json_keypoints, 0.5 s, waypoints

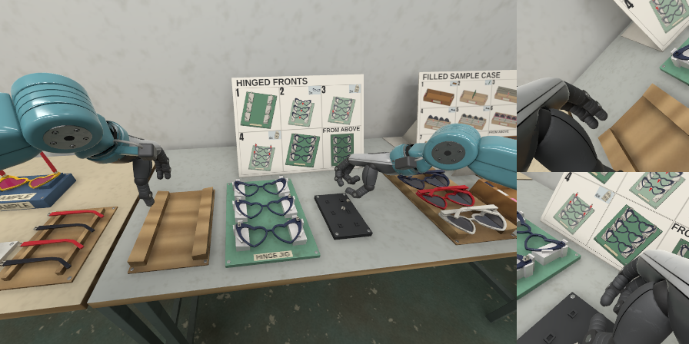R 557 -305 53, -2 39 -92, 99 12 3, 5, tips 18 33 106, 18 61 107, 7 43 74. L 593 129 113, -1 0 -100, -99 17 1, 71, tips 15 -4 124, 21 -90 126, 4 -90 126. Base. Camera 228 -18 394, 79 -16 -60, -20 -98 0
{"right": {"points": [559.1, -351.9, 163.2, 544.7, -307.0, 52.2, 569.0, -304.0, 53.0], "thumb": [17.6, 32.7, 106.2], "index": [18.3, 61.4, 107.3], "middle": [6.5, 43.2, 74.1]}, "left": {"points": [594.3, 129.1, 233.1, 548.5, 136.9, 113.6, 637.7, 121.8, 112.7], "thumb": [14.9, -4.1, 124.4], "index": [21.1, -89.7, 125.7], "middle": [3.7, -89.6, 125.7]}, "base": [0.0, 0.0, 0.000]}

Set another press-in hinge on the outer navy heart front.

{"right": {"points": [546.3, -393.0, 130.6, 538.8, -338.1, 23.4, 563.5, -341.7, 22.8], "thumb": [17.6, 32.5, 106.4], "index": [17.8, 60.7, 108.2], "middle": [6.5, 43.2, 73.4]}, "left": {"points": [594.3, 129.1, 233.0, 548.4, 136.9, 113.5, 637.9, 121.8, 112.6], "thumb": [14.9, -4.0, 124.4], "index": [21.1, -89.9, 125.7], "middle": [3.7, -89.8, 125.7]}, "base": [0.1, 0.1, 0.000]}
